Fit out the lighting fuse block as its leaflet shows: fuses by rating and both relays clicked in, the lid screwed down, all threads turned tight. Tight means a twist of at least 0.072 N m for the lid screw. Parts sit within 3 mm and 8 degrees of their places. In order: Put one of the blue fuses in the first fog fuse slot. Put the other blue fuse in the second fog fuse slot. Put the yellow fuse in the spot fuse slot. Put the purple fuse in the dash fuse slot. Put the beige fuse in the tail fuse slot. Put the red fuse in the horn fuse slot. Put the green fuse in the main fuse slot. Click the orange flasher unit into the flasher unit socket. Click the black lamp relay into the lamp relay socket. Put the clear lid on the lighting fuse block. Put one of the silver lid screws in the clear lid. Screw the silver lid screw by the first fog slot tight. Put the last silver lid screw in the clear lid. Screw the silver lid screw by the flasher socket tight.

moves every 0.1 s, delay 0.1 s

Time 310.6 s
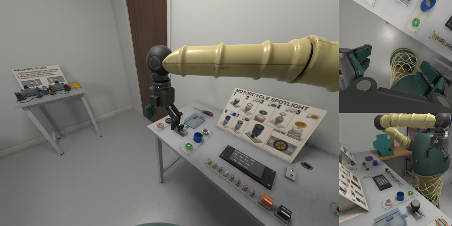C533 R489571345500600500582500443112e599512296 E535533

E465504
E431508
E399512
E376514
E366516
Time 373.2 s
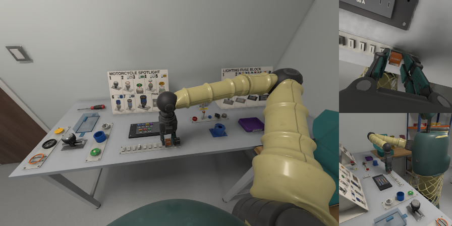C539 R494620344500600500599500513038e613549360 E480539

hold
R499500500500500500480
hold
hold
hold
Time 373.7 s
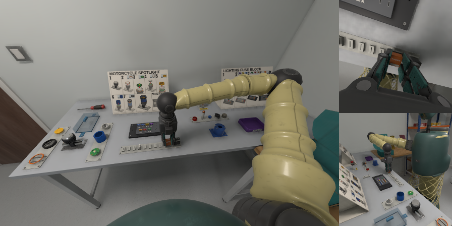C539 R494620344500600500599500513027e613550360 E480539

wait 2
R500492500
R499483500
R497477503
R493477509
R484485522
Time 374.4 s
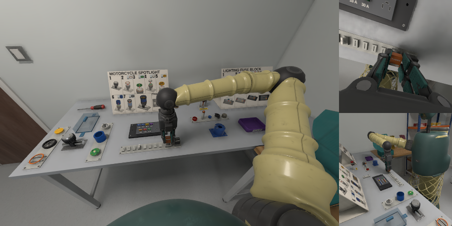C539 R494614345500600500599500513027e613547359 E480539

R476495535
R471500541e472502515
R471501540501500500500
R477504533
R482507524
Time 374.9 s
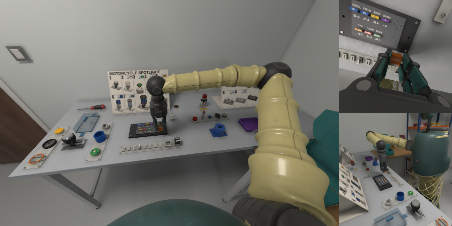C539 R481610362501600499599499513027e601545365 E480539

R490511513
R497513505
R500508500
hold
hold
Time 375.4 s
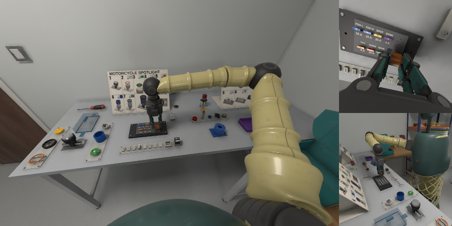C539 R477615369500600500599500513027e596546368 E480539

hold
hold
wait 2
R500502499
R500504499
R500505499
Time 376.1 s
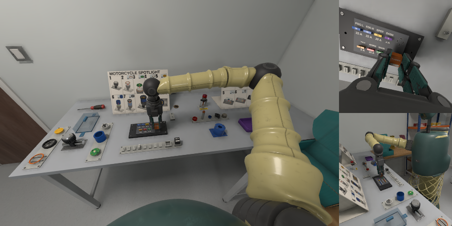C539 R477616369500600500599500513027e596546368 E480539

R500506499
R500507499
R500508500
R500507500
R500507499
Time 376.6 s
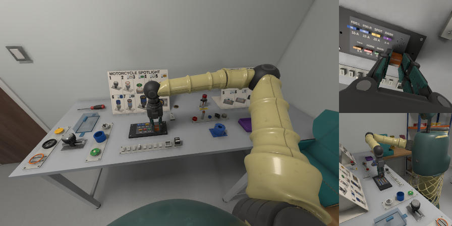C539 R477619369500600500599500513027e596548368 E480539

hold
hold
R500503499
R500499499
hold
hold
R499498499
R499497499
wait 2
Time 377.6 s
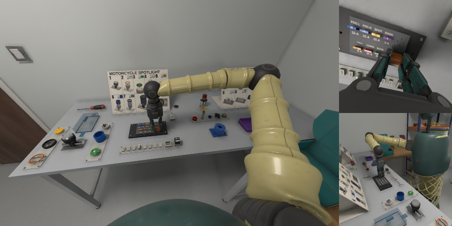C539 R477619369500600500599500513027e596547368 E480539

R500498499500500500514
R500499499500500500509
hold
hold
hold
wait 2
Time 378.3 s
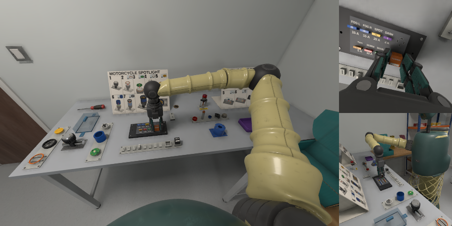C539 R477619369500600500599500513036e596547368 E480539

R500489499e501498499
R504479496e506494496
R519481485e520495489
R534490473e535500483
R544496467e543504478
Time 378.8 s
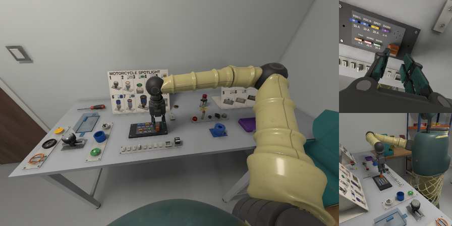C539 R483612364500600500599500513036e601546366 E480539

R546499465e545506475
R542501467e542508475
R535501472e535509478
R523506481
R512510490
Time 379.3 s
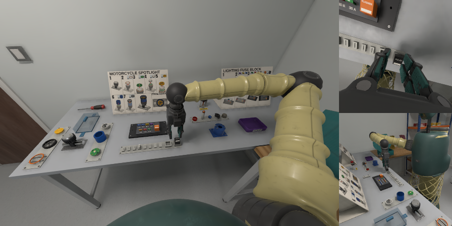C539 R504612347499600501599501513036e623550353 E480539

R504508497
hold
hold
hold
hold
hold
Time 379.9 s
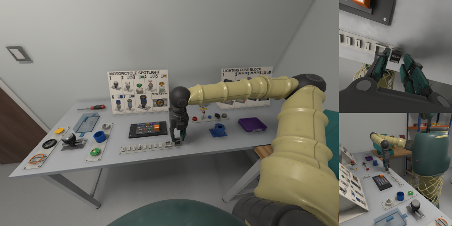C539 R506615346500600500599500513036e626551351 E480539

hold
R499506499
R499512499
R500513499
R500510499
R500505499
